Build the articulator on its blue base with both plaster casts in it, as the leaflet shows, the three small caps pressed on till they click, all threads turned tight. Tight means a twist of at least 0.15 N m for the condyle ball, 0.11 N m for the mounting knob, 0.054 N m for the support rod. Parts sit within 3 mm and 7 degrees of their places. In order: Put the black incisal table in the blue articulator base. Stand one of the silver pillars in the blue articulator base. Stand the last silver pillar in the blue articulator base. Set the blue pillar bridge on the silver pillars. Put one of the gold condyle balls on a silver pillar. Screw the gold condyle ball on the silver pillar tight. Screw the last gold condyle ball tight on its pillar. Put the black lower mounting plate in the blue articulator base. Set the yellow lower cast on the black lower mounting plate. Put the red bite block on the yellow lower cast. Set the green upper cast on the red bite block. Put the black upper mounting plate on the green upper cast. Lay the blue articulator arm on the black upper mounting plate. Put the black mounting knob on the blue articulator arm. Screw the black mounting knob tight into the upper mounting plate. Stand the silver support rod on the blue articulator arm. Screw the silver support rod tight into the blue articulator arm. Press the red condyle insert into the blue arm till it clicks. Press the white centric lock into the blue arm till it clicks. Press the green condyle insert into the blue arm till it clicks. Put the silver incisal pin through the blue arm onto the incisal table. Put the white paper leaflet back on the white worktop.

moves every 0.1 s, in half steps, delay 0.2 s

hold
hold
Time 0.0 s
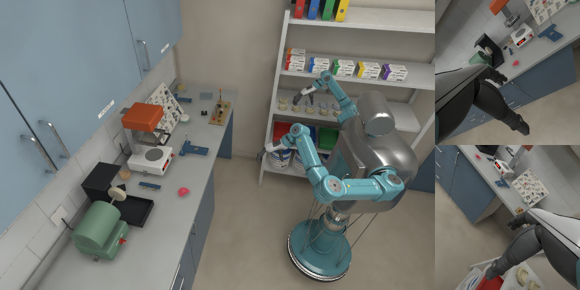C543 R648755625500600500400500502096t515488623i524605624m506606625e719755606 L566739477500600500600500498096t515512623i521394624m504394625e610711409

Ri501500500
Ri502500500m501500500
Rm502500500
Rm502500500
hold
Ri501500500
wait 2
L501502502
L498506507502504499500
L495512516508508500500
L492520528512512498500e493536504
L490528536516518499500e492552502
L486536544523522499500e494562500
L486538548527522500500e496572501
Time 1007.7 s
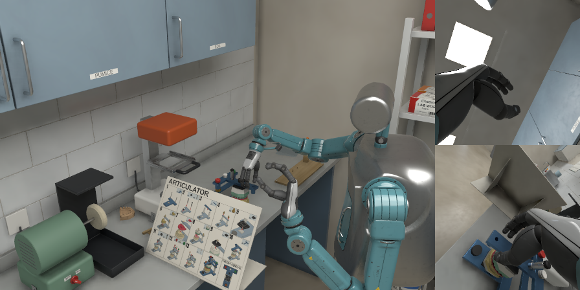C522 R532706653499600500438500422044t515517624i524577625m506577625e609685684 L534637529419447525446584503036t515479624i524428626m506428625e611727495

R502412499
R502418499
R500428500
R500452500
R499478498
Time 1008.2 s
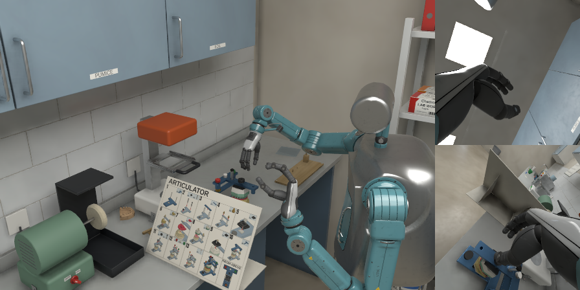C522 R532684653499600500438500422044t515517624i524577625m506577625e602675684 L534637529419447524446584503036t515479624i524428626m506428625e611727495

hold
hold
hold
R499500506500502500500
R495498525500512500500
R487494560500528503500e512498508
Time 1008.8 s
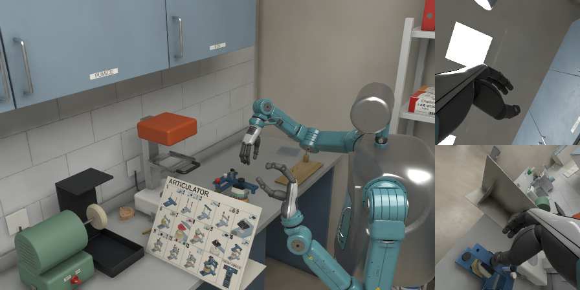C522 R532681653499600500437500422044t515517624i524577625m506577625e601674684 L534637529419447524446584503036t515479624i524428626m506428625e611727495

R483488605502548506500e520500512
R488486649501566507500e530498517
R503484689501582507500e538496521
R531482726501596507500e545494523
R568484750501606507500e550494523
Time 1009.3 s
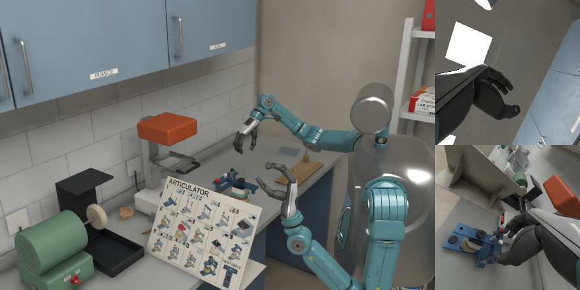C522 R528678685496600501408496461044t515517624i524577625m506577625e607673688 L534637529419447525446584503036t515479624i524428626m506428625e611727495

R611490758499612506500e555494522
R652496751500614503500e557488523
R685502728497612500500e559486519
R706508693497606500500e558484520
R712514654497596497500e553488514
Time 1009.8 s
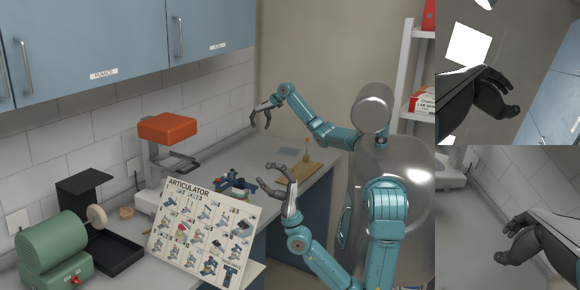C522 R560676752494600503419494558044t515517624i524577625m506577625e621670694 L534637529419447525446584503036t515479624i524428626m506428625e611726495

R702516616498584494500e547486510
R678516581498572494500e542486510
R645514554498558494500e532490505
R608510533498542494500e521490503
R565506516499524496500
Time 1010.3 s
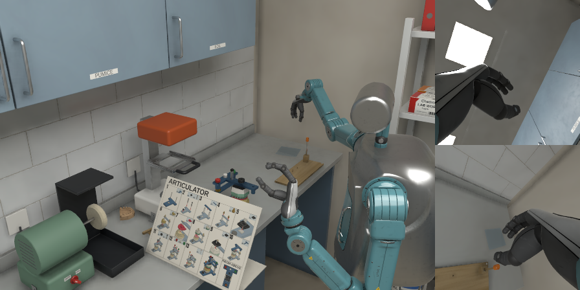C522 R609680781498600500478499597044t515517624i524577625m506577625e633666697 L534637529419447525446584503036t515479624i524428626m506428625e611727495

R529502507500512497500
hold
hold
R500526500t500502500i500499500m500499500
R500554500t500506500i500495500m500495500
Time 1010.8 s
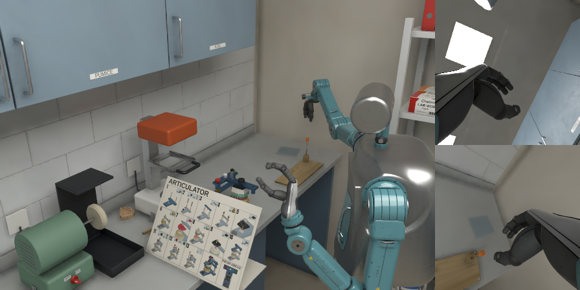C522 R617681784500600500489500599044t515517624i524577625m506577625e635665697 L534637529419447525446584503036t515479624i524428626m506428625e611727495

R500572500m500495500
R500574500t500505500i500495500m500495500
R500562500t500504500i500495500m500495500
R500546500i499498500m500498500
R500524500t501512497i499494499m500494498
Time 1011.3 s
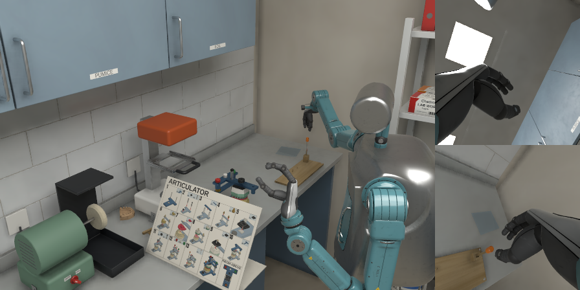C522 R617698784500600500489500599031t515524624i524570625m506570625e635676695 L534637529419447525446584503036t515479624i524428626m506428625e611727495

R500508500t500502500i500499500m500498500
Rt501508498i500495499m500495499
Rt500495502i500501501m500502501
R500504500t500495501
R500520497
R502538496500498500500i500501500
